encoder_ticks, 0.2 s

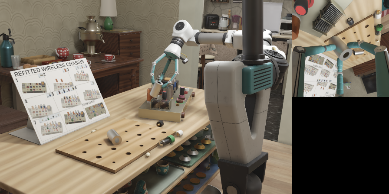R joints 116 65 -113 72 -45 84 54, 600 -321 172, -1 58 -81, -62 64 46, 35, tips 0 -20 198, 24 12 199, -22 11 199. Torso joints 250. Base. Camera -368 847 548, 64 -72 -28, -74 -67 3
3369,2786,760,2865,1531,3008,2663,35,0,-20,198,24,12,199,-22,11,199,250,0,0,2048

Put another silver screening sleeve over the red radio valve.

3382,2791,735,2826,1543,3010,2836,20,1,-20,198,9,9,195,-8,9,196,252,0,0,2048
